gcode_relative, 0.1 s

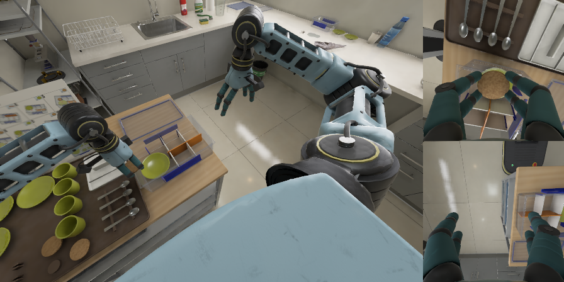R 399 -332 231, 0 0 -100, 0 100 0, 112, tips 19 -66 131, 19 66 131, -19 66 131, -19 -66 131. L 429 79 128, -1 1 -100, 96 28 -1, 37, tips 19 26 130, 19 -27 131, -19 -27 131, -19 27 131. Base. Camera 113 -40 579, 46 -31 -83, -55 -83 0

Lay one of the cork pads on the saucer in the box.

T1 G91 G1 X-0.1 Y-0.4 Z-0.1
T2 G91 G1 X3.5 Y-11.2 Z-1.3 A0.1 B0.0 C-2.5 S22.2
